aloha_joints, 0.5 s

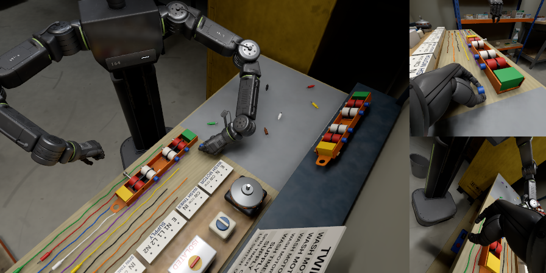R joints 92 56 -105 95 128 -75 -92, 448 -219 971, 0 0 -100, -51 86 0, 15, tips 12 20 104, 13 59 106, 6 37 62, -8 34 55, -18 33 50. L joints 65 51 -90 79 136 -60 -42, 458 177 873, -55 -33 -77, -52 85 1, 8, tips 13 -26 104, 13 -55 105, 6 -38 53, -8 -36 47, -18 -35 43. Torso joints 754. Base. Camera 1046 -39 1748, -57 22 -79, 35 94 1
[1.128, 0.893, -1.579, 1.370, 2.369, -1.049, -0.742, 0.10, 0.013, -0.026, 0.104, 0.013, -0.055, 0.105, 0.006, -0.038, 0.053, -0.008, -0.036, 0.047, -0.018, -0.035, 0.043, 1.607, 0.976, -1.825, 1.649, 2.238, -1.315, -1.603, 0.18, 0.012, 0.020, 0.104, 0.013, 0.059, 0.106, 0.006, 0.037, 0.062, -0.008, 0.034, 0.055, -0.018, 0.033, 0.050, 0.754, 0.000, 0.000, 0.000]

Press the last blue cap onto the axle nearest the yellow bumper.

[1.124, 0.893, -1.576, 1.369, 2.370, -1.047, -0.747, 0.20, 0.013, -0.019, 0.105, 0.013, -0.060, 0.105, 0.005, -0.037, 0.061, -0.008, -0.033, 0.053, -0.018, -0.033, 0.048, 1.607, 0.975, -1.825, 1.648, 2.238, -1.316, -1.604, 0.18, 0.013, 0.019, 0.105, 0.013, 0.058, 0.105, 0.006, 0.037, 0.062, -0.008, 0.034, 0.055, -0.018, 0.033, 0.050, 0.754, 0.000, 0.000, 0.000]
